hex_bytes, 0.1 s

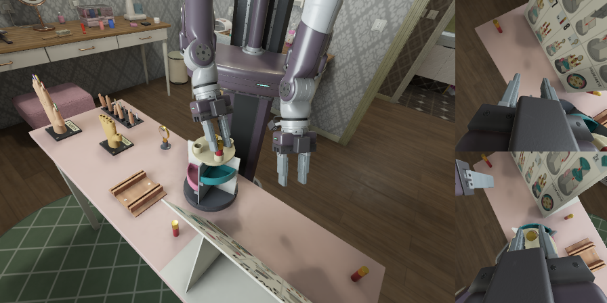R 14 376 457, 30 85 -44, -83 0 -56, 31. L 204 414 383, 10 87 -49, -98 0 -21, 44. Base. Camera 618, 6 66 75, 100 -9 0

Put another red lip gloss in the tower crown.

8227FF7C8800800800AC481F7D982E800800800871800800800
